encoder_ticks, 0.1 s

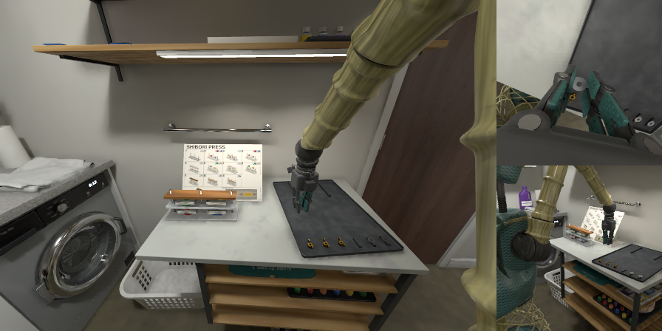R joints 161 2 -9 119 0 -42 -9, 616 -312 124, 0 -1 -100, 0 -100 1, 21. Torso joints 458. Base. Camera 141 -17 539, 89 -16 -42, -18 -98 0
3882,2073,1946,3399,2049,1566,1943,21,458,0,0,2048

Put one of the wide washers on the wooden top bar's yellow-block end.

3866,2037,1999,3352,2082,1533,1982,19,458,0,0,2048
